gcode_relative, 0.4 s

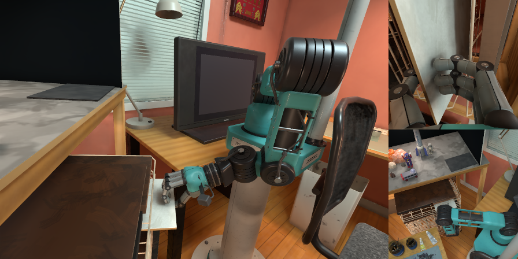R 517 30 79, 79 -48 -38, 33 -19 92, 10, tips 0 -40 120, 19 -13 101, 0 -15 98, -19 -13 101. Camera 735 373 405, -63 -69 -34, -76 65 9

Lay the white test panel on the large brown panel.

G91 G1 X-1.7 Y0.9 Z1.0 A0.0 B0.0 C0.0 S14.2
M100 (thumb) 0.0 1.5 1.0
M100 (index) 0.0 -0.8 -2.2
M100 (ring) 0.0 -0.3 -1.4
